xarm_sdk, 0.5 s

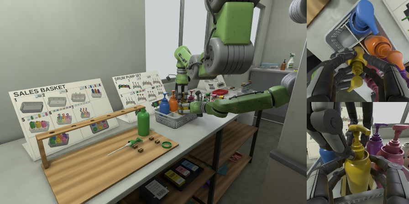R 501 28 937, 95 16 -25, 17 -99 0, 47, tips 19 -31 146, 18 31 146, -18 35 146, -18 -35 146. L 509 45 986, -1 0 -100, 93 -36 -1, 22, tips 18 19 146, 18 -19 146, -18 -21 147, -18 19 147. Base. Camera -284 589 1276, 86 -40 -31, -42 -91 0
right.set_servo_cartesian([500.9, 27.6, 937.3, 179.5, -75.7, 10.3])
right.set_gripper_position(314)
right.move_thumb(18.8, -31.4, 145.8)
right.move_index(18.4, 31.3, 145.9)
right.move_middle(-18.4, 34.5, 146.2)
right.move_ring(-18.4, -34.6, 146.0)
left.set_servo_cartesian([509.4, 44.6, 986.5, -179.4, 0.0, 69.0])
left.set_gripper_position(146)
left.move_thumb(18.1, 18.7, 146.5)
left.move_index(18.4, -18.9, 146.4)
left.move_middle(-18.4, -21.0, 146.8)
left.move_ring(-18.4, 19.0, 146.8)
base.move(0.0, 0.0, 0.0)

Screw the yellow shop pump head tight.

right.set_servo_cartesian([500.6, 27.4, 936.8, 179.8, -75.8, 10.1])
right.set_gripper_position(213)
right.move_thumb(18.2, -11.1, 139.7)
right.move_index(18.4, -0.3, 134.9)
right.move_middle(-18.4, -0.5, 134.2)
right.move_ring(-18.4, 1.4, 134.0)
left.set_servo_cartesian([520.5, 32.9, 985.5, -179.7, -0.2, 13.9])
left.set_gripper_position(147)
left.move_thumb(18.1, 18.9, 146.5)
left.move_index(18.4, -19.2, 146.5)
left.move_middle(-18.4, -7.1, 142.8)
left.move_ring(-18.4, 9.9, 144.2)
